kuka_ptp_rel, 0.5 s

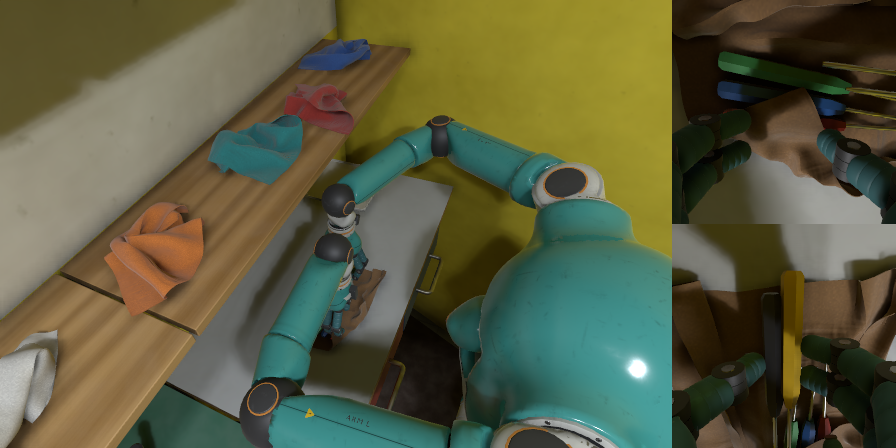R joints 84 56 -68 105 83 -86 -115, 465 -154 860, -1 1 -100, -100 -2 1, 22, tips 0 -21 145, 12 18 146, -12 17 146. L joints 91 28 -72 96 -102 89 -1, 423 -33 854, 1 -1 -100, 5 -100 2, 44, tips 0 31 146, 12 -30 147, -12 -30 146. Torso joints 451. Base. Camera 173 393 1659, 34 -61 -71, -91 -42 -7

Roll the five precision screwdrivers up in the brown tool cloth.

R: GRIP(6.9)
L: PTP_REL {A1 0.86, A2 -1.17, A3 -0.92, A4 -1.62, A5 0.31, A6 1.55, A7 -0.06}
L: GRIP(43.5)
